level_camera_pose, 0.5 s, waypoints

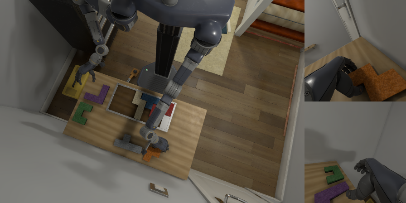R -431 984 335, -17 80 -57, -87 -40 -30, 68, tips 15 5 124, 21 88 126, 4 88 125, -12 88 122, -28 89 109. L 52 1118 -105, -9 97 -22, -92 0 39, 55, tips 15 -12 125, 21 -82 126, 4 -82 125, -13 -80 121, -27 -82 110. Base. Camera 1956, 0 98 20, 100 -1 0
R392746334483580443413460470068t500500500i500500500m500500500r500500500l500500500 L513779224491597478408500539055t500500500i500500500m500500500r500500500l500500500 B500500500

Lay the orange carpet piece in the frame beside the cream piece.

Rl500501500 L513780224491597478408501540045t500498500i500508500m500509500r500503500l500508500
